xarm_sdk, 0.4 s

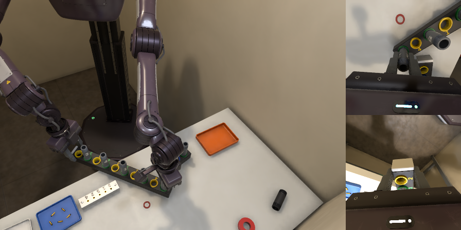R 550 -1 31, 8 23 -97, -94 34 0, 45. L 675 322 76, 0 0 -100, -87 -50 0, 20. Camera 1006 301 820, -64 5 -77, -1 100 7
right.set_servo_cartesian([550.2, -0.9, 30.7, 179.8, 14.1, -110.1])
right.set_gripper_position(347)
left.set_servo_cartesian([675.5, 322.3, 76.3, -180.0, 0.1, -59.9])
left.set_gripper_position(158)

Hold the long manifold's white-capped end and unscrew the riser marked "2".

right.set_servo_cartesian([550.0, -0.9, 30.8, 179.8, 13.9, -110.0])
right.set_gripper_position(269)
left.set_servo_cartesian([675.4, 322.2, 75.8, -180.1, 0.1, -57.6])
left.set_gripper_position(235)
